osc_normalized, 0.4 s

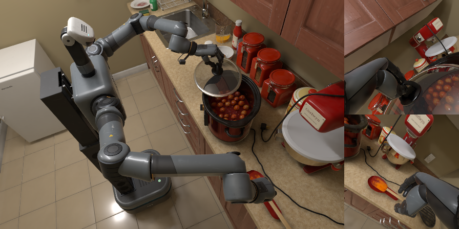R 465 -690 1112, -3 -2 -100, 100 -3 -3, 29, tips 16 24 124, 26 69 124, 6 69 124, -13 40 66. L 630 -120 1217, 45 -22 -87, -78 38 -50, 4, tips 17 -33 123, 24 -54 124, 6 -52 124, -13 -42 56. Camera 201 -859 1904, 13 62 -77, 93 -36 -13

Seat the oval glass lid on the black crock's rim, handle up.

[0.000, 0.000, 0.000, 0.000, 0.000, 0.000, 0.40, 0.000, 0.000, 0.000, 0.000, 0.000, 0.000, 0.000, 0.000, 0.000, 0.000, 0.000, 0.000, 0.027, -0.493, -0.022, -0.005, 0.001, -0.034, 1.00, -0.007, 0.000, -0.008, 0.000, -0.006, 0.001, 0.000, 0.000, 0.000, -0.001, -0.006, 0.001]
